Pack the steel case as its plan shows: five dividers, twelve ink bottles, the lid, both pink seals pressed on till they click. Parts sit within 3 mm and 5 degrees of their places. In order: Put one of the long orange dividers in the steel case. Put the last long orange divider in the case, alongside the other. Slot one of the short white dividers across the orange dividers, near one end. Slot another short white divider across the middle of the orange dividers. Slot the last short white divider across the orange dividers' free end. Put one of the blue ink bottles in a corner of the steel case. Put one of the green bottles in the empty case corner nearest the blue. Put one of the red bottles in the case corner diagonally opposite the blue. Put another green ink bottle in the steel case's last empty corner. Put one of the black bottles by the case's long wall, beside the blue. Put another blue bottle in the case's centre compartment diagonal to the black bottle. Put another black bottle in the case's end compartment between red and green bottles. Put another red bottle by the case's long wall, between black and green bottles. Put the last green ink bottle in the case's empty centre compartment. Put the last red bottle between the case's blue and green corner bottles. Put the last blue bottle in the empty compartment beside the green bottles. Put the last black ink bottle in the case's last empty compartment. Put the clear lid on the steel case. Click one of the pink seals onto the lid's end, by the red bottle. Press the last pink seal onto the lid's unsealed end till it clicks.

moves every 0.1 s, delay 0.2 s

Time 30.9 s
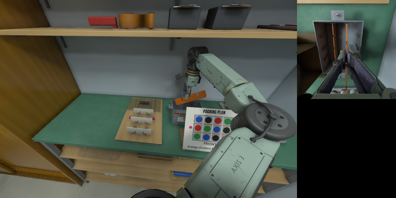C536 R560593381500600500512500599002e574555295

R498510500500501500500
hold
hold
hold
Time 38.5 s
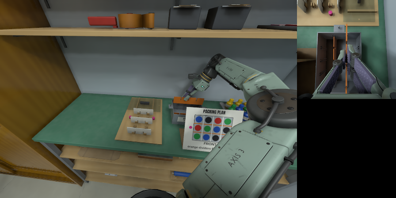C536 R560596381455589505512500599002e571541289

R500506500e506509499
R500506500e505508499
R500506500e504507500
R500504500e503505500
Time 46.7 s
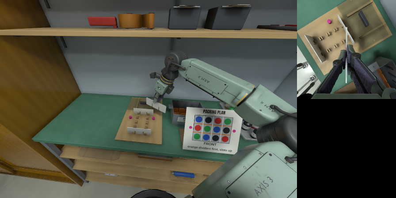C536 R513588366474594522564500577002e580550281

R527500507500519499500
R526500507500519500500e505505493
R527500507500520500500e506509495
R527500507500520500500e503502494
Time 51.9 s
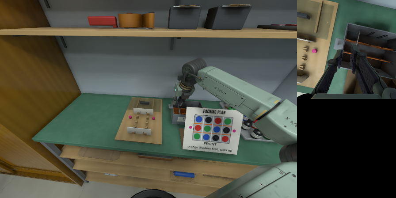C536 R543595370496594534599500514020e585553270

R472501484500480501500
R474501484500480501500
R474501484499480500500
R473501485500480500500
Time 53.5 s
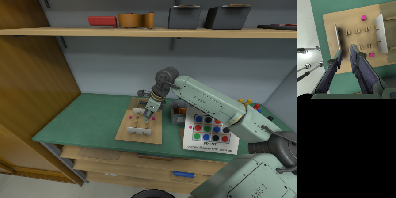C536 R497599344468594509526500596020e584567283

R495509497
hold
R500500500
hold
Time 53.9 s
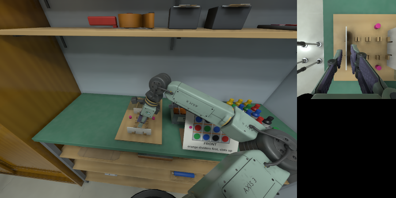C536 R492605340466594504511500599020e583570286

R500502500
R496510501
R493519501
R493519500500499500500
R495515500
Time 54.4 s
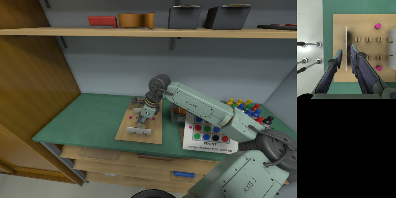C536 R490607340466594504512500599020e582572287

R496511500
R497509501
R498505500
hold
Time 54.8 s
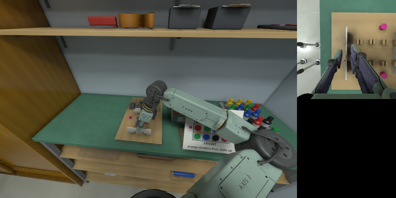C536 R488613340466594504511500599020e582574288

R500500500
R500500500500500500480
hold
R500500500
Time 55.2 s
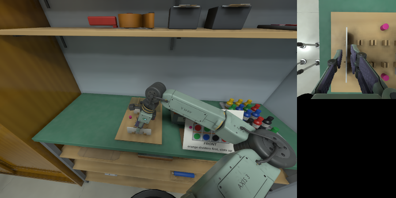C536 R488615340466594504511500599020e582575288

hold
hold
hold
hold
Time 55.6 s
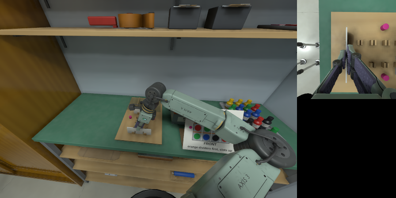C536 R488615340466594504511500599003e582575288

hold
hold
hold
R500486500
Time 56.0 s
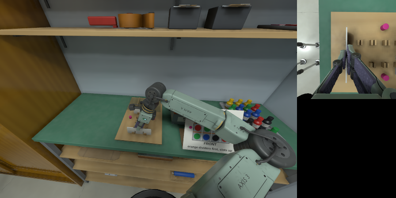C536 R488615340466594504511500599002e582575288

R501471501500501500500
R504457503500503500500
R508451506500505500500
R514456510499509500500
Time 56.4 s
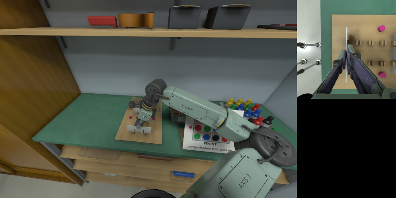C536 R488607341466594504512500599002e581569288

R519466514499513500500
R524480518500516500500
R528490521500518500500
R530496522500520500500
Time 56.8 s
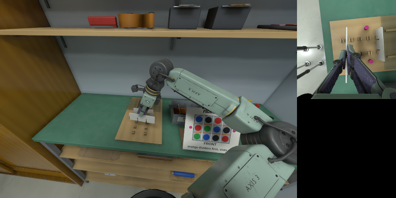C536 R494591344467594508524500597002e581562286

R530499521500520500500
R531500521501520500500
R531501520501520500500
R531501518500519499500
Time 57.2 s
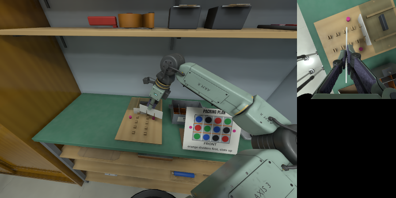C536 R506588353470594516549501587002e583559281

R532500518500520499500
R532500517500520500500
R532500515501519500500
R533500514500520500500
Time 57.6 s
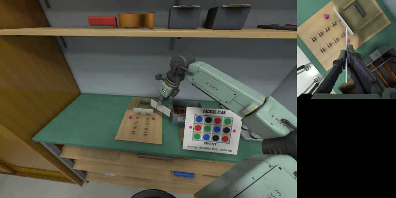C536 R519588361476594524572501569002e584557276

R534500513500520499500
R535499512500520499500
R534500510501519500500
R535500509501519500500
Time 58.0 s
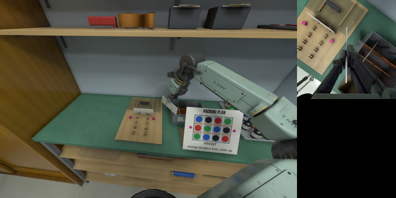C536 R535588368485594530591501542002e585553272

R536500508500519499500
R536501508500520499500
R534502507500519500500
R531503507500517500500
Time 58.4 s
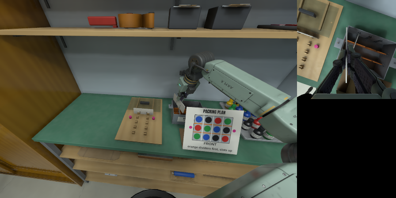C536 R550588372494594534599500516002e585551269

R525504506500514500500
R517505504500510499500
R510506502500506499500
R505504501
